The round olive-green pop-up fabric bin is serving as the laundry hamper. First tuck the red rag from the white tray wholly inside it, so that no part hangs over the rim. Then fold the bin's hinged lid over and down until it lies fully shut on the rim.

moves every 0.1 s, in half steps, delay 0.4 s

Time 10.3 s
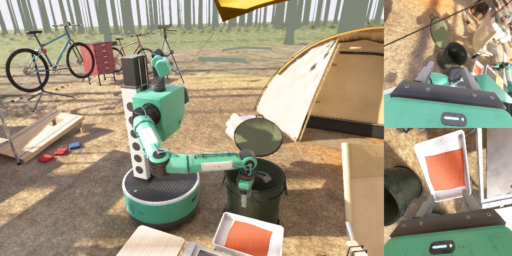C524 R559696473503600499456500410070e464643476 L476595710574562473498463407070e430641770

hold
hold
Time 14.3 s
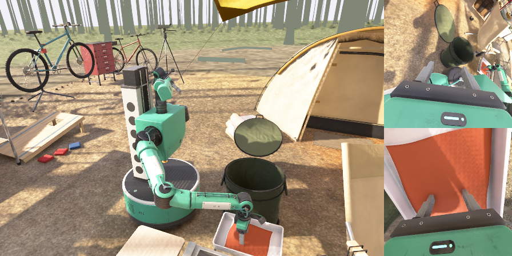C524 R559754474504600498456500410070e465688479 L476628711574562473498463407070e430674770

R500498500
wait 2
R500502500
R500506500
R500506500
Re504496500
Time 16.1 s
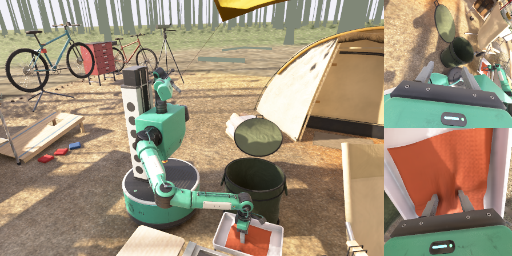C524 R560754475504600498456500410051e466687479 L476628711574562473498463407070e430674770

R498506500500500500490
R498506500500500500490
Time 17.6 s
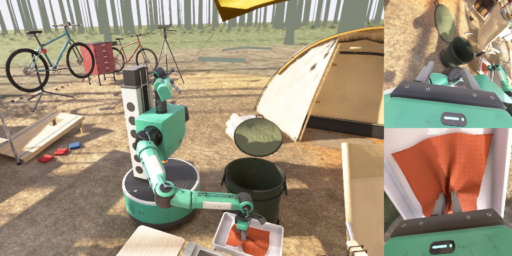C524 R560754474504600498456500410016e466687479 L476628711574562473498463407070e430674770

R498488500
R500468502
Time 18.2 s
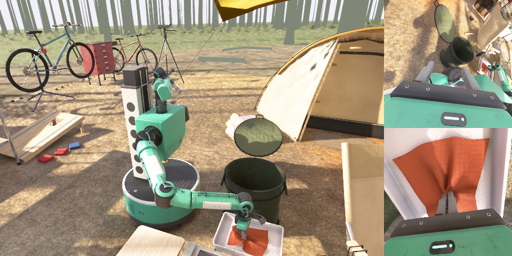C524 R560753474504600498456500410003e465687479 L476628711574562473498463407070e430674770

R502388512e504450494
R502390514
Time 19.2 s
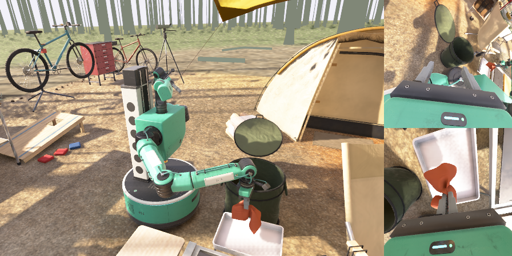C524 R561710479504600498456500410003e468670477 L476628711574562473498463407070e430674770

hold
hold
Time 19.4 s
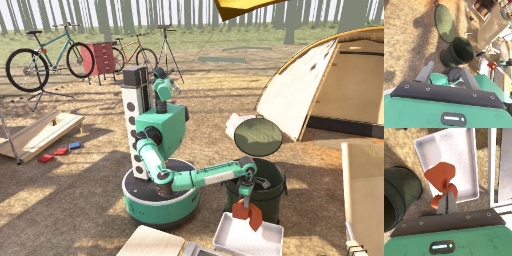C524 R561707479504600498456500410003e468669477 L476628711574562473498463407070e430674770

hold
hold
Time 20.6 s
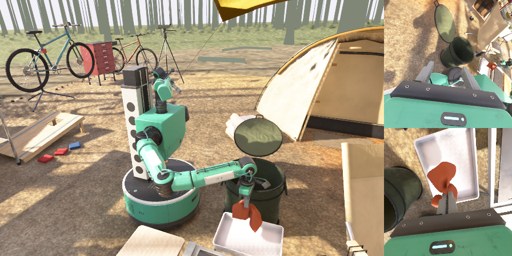C524 R561708479504600498456500410003e468669477 L476628711574562473498463407070e430674770

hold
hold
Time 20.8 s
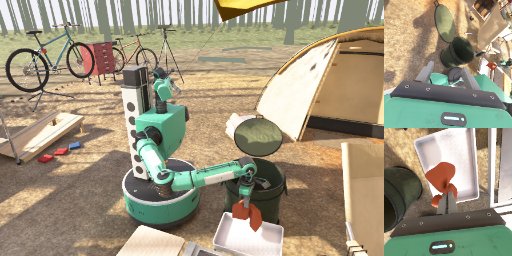C524 R561708479504600498456500410003e468669477 L476628711574562473498463407070e430674770

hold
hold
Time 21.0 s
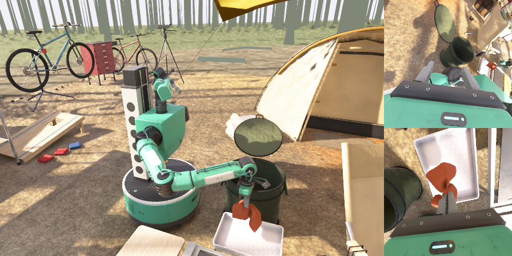C524 R561708479504600498456500410003e468669477 L476628711574562473498463407070e430674770

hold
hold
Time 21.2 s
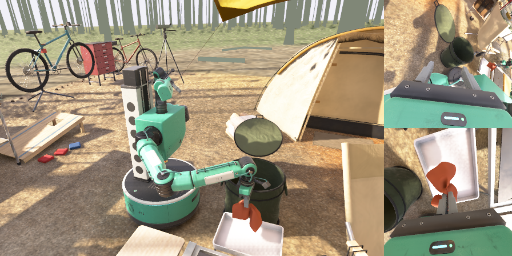C524 R561708479504600498456500410003e468669477 L476628711574562473498463407070e430674770

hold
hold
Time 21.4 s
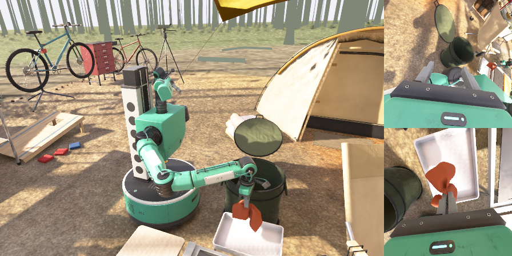C524 R561708479504600498456500410003e468669477 L476628711574562473498463407070e430674770

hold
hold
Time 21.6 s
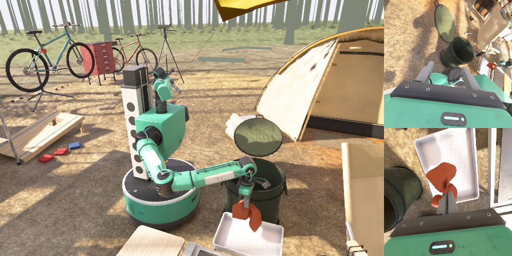C524 R561708479504600498456500410003e468669477 L476628711574562473498463407070e430674770

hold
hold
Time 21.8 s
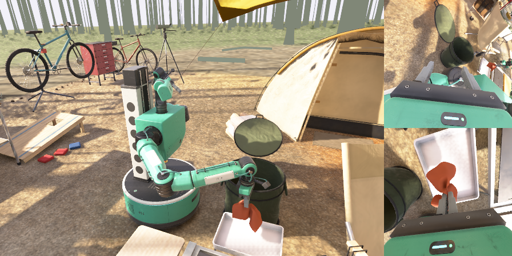C524 R561708479504600498456500410003e468669477 L476628711574562473498463407070e430674770

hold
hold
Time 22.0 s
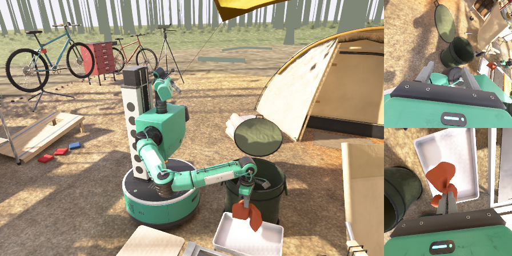C524 R561708479504600498456500410003e468669477 L476628711574562473498463407070e430674770

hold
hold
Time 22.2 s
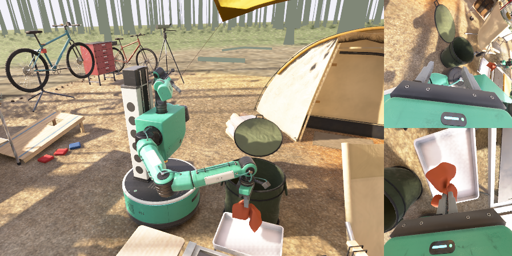C524 R561708479504600498456500410003e468669477 L476628711574562473498463407070e430674770

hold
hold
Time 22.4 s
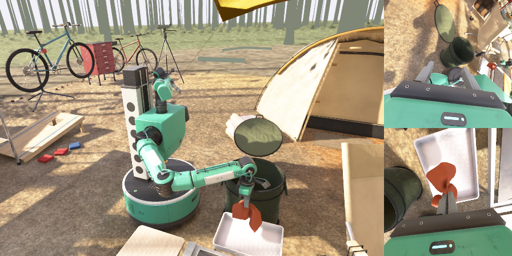C524 R561708479504600498456500410003e468669477 L476628711574562473498463407070e430674770

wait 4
R504496512500498500500 L498500504496502498500e516510508
R509494528500496500500 L500504508492506496500e542520519
R521492553500494500500 L504514518486510492500e575544530
R530490575500492500500 L507526526480512488500e591572526
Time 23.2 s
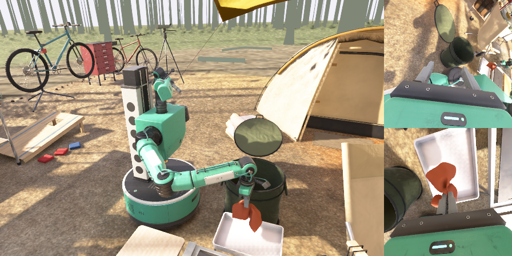C524 R561708479504600498456500410003e468669477 L476628711574562473498463407070e430674770

R538488591500490500500 L515538530476508483500
R540486599500488502500 L523548531476504483500
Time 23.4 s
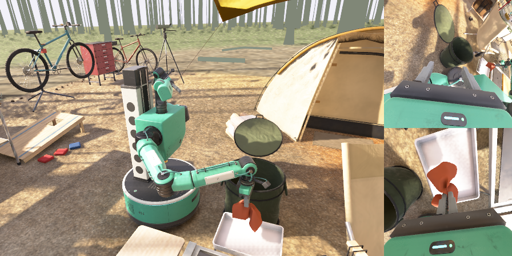C524 R562708481504600498457500410003e468669477 L476628711574561472497461408070e431675771

R539488603500488502500e561492536 L529552525480498488500
R541490605500488500500e559490537 L535552521484496490500
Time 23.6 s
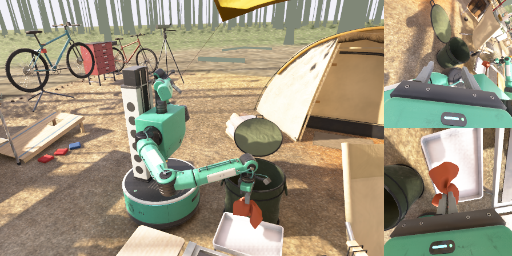C524 R563707485504600498459500409003e470669478 L476629712574558467493458410070e438679774

R541492603500488500500e559492541 L540550515486494492500
R541494603500486500500 L546548513486494496500
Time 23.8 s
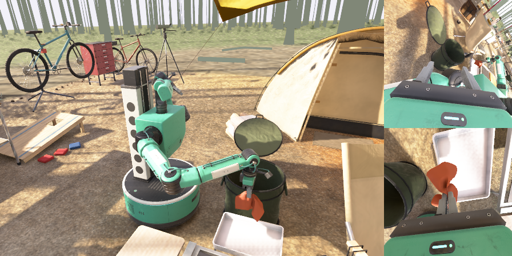C524 R568706497504600498463499407003e475669480 L479635716577548459486449415070e448689775

R539494603500486500500 L550542509488494498500e521572461
R539496603498486500500 L554538507490496500500
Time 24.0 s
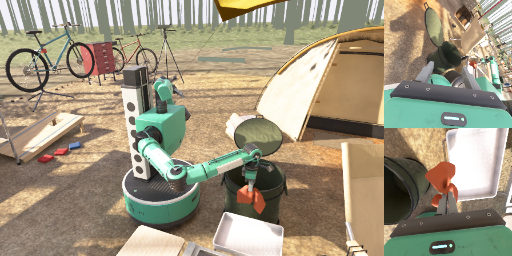C524 R573705508503600498467499406003e482668484 L482640719579542456484444419070e456700774

R541498603498486500500 L556534503492500502500
R541500603500486500500 L562530502494504504500
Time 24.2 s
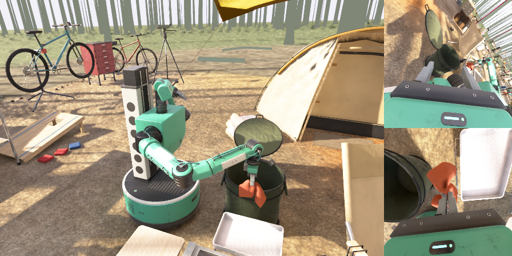C524 R577704518502600498471499404003e488667488 L487646720581537455484440422070e461709771

R539506603500486502500e558492569 L566526498496508506500
R540510601500484502500 L570520496498510506500e516524482
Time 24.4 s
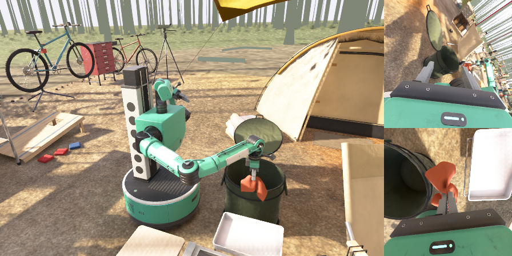C524 R580704527502600498475499403003e494667494 L491649721582536455485437424070e465717767

R542514601498482500500 L576518494500514508500e504514490
R540522599498482500500 L582520492502518512500e478502497
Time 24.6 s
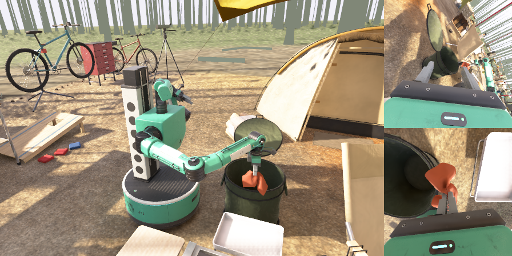C524 R586704540502600497481498402003e501667500 L499654721581535453485434426070e467723763

R538534595498480500500 L588524488504520514500e482490506
R534548587500478500500 L590528484504522514500e496482514
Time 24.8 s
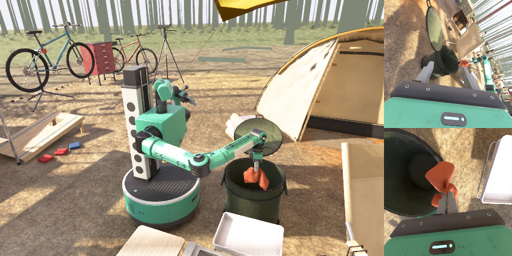C524 R590705551501600497486497401003e507666507 L507656721578536449484433428070e471727760

R530568573500476500500 L595534480506522516500e487466526
R523584555498474502500 L597542478506522518500
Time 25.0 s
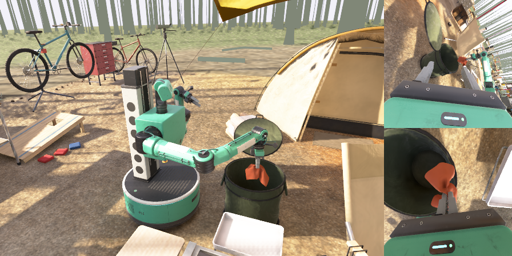C524 R595707562501600497493497400003e513666515 L515658720574538445482432429070e471729759

R511598530498472502500 L595552478506518520500
R504606512498472502500 L593558480508516518500e523464529
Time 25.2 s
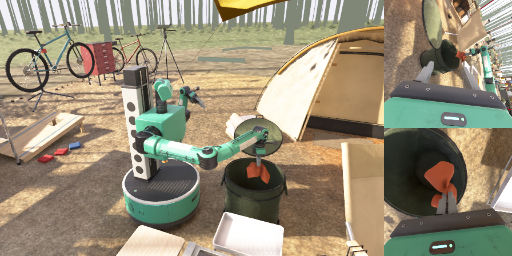C524 R598711572501600496500496400003e518667524 L525661719567543440480432429070e469728759

R496608504498474502500 L590562484508514518500e531464527
R494608506498476502500 L590562492506512516500e533464525
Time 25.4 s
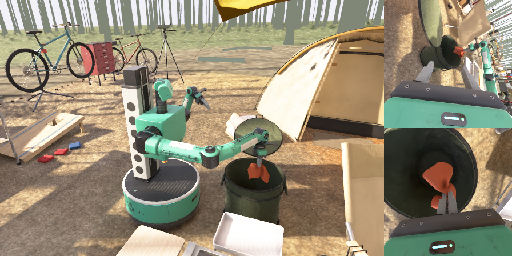C524 R601716578501600496507496400003e521669532 L532664717561546436478432430070e469725762

R494608508498478500500 L594558506506506514500e535464523
R494608508498480500500 L598550520504500510500e539462521
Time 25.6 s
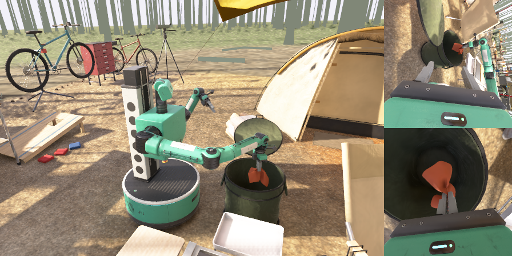C524 R602730582500600495519495402003e522674537 L545671714551553432478431430070e469721765

R492608510500482502500 L601532537502494506500e544462519
R490608510500484502500 L601516551502490504500e546460519
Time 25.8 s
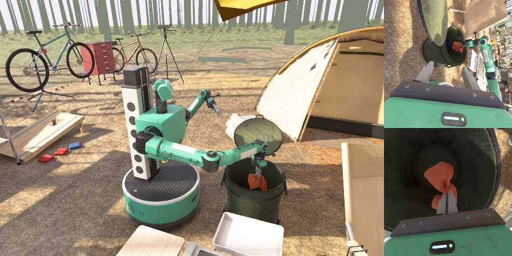C524 R602738582499600495526495404003e522680538 L552676713545557431479432430070e473717768

R490608512498484500500 L603514553504492504500e554452519
R492606514498484500500 L601522547506494508500e556446519
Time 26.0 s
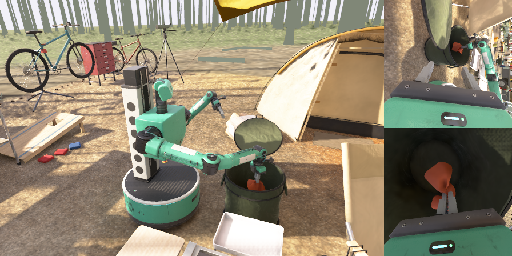C524 R602753583499600494536494407003e522686540 L564683713539561431481432429070e477713770

R492598512498486500500 L593534536510496510500e558444515
R492584510500488500500 L581540528510496510500e552448511
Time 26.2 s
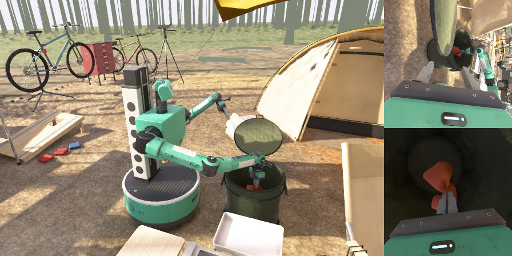C524 R601765584499600494542495409003e521691543 L575686717539562432483432429070e481710772

R494560508500490500500 L558530519508496506500
R496538506500494500540 L534516513
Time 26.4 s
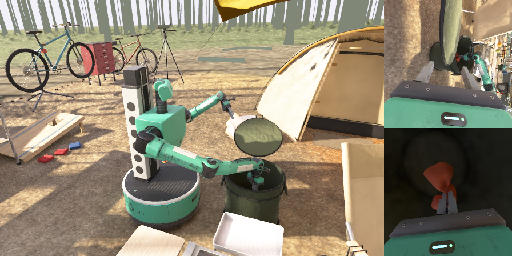C524 R600776586499600493547494412003e520697547 L586688723539563433486432428070e486705774

R498516502500498498540 L514502506
R498504500500500498540
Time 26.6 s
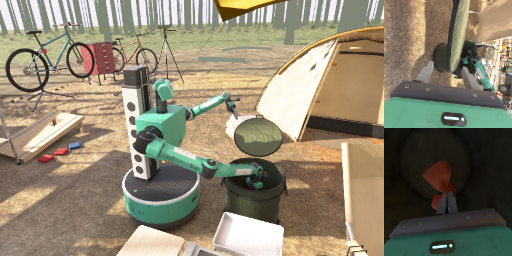C524 R599787587499600493551494414003e519702553 L595692726537567436490434426070e493699775

R500496498500500500530 L500496502
hold
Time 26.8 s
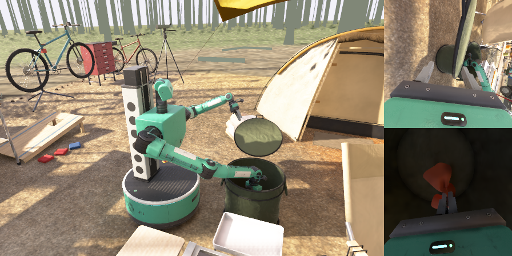C524 R598793588499600493554495416003e519705557 L601695727536569437492435424070e497695776

hold
R498498500
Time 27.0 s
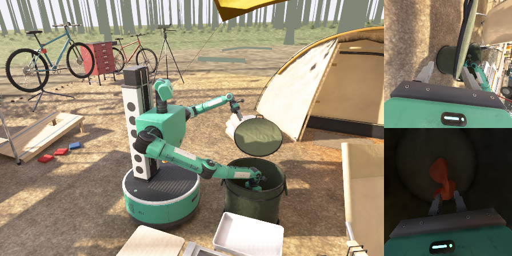C524 R598794588499600493554494416041e518706559 L602696728536569438492435424070e498694776

hold
hold
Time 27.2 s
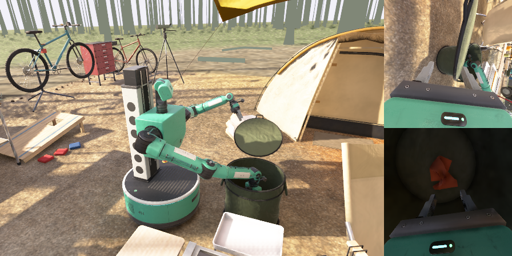C524 R598794588499600493554495416060e518706559 L602696728536569438492436424070e498694776

L498498498
R498494498 L500498496
R500484498500502500500 L502502486
R502470496500504498500 L509506474502500500500
R504444494500506498500 L513514460
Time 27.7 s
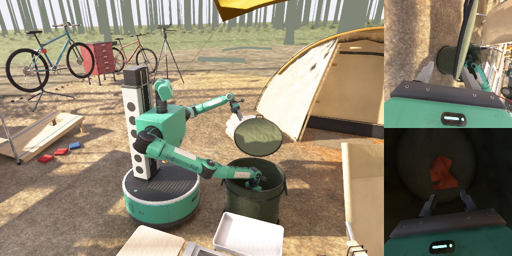C524 R598794588499600493554495416060e518706559 L602696728536569438492436424070e498694777

R504420488500510500500 L517518450e518486500
R506400488502514500500e511452454 L517520450
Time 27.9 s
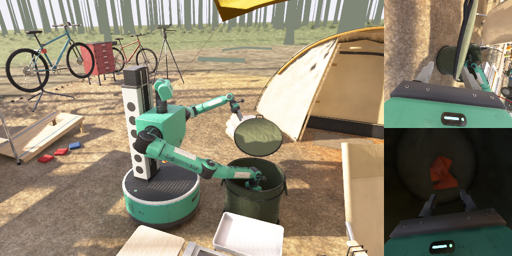C524 R598794588499600493554495416060e518706559 L602696728536569438492436424070e498694777

R506392488502516498500e511448454 L515516456e518474502
R506388486502516498500e509448460 L511512464e512466506
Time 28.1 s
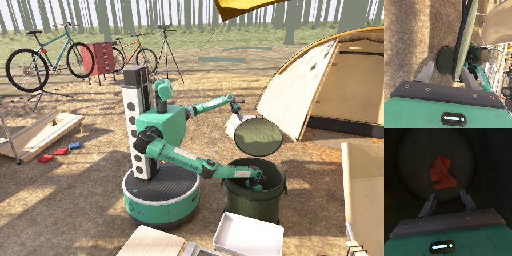C524 R599790588499600493553494415060e519705557 L604697724536570438493436423070e499693777

R506386488502516498500e507450468 L509508470500500498500e512470506
R504386488502518500500e507448474 L505494476504500496500e512480502
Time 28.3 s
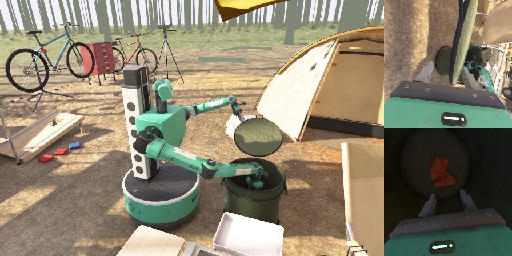C524 R599781586499600493549494413060e519702552 L606700719536570438493436423070e500691777

R502388490502520500500e507448476 L500476480510500494492e514484498
R494388488502522498500e503450470 L495454474518500490500
